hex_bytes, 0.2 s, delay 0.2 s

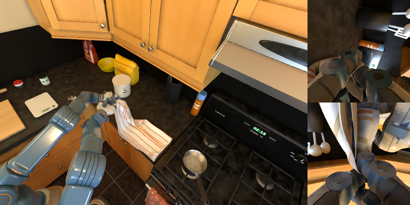R -198 684 616, 29 14 95, -96 1 29, 0, tips 0 4 111, 23 1 115, -22 -8 110. L -179 784 719, 91 32 27, 24 -93 29, 0, tips 0 -1 113, 22 -5 118, -22 -5 117. Camera 1870, 6 74 67, 100 -8 0

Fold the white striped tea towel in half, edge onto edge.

82684F8437BC8047DBFFF80080080080080080080080080087D86981B82A8649C1FFF800800800800800800800800800
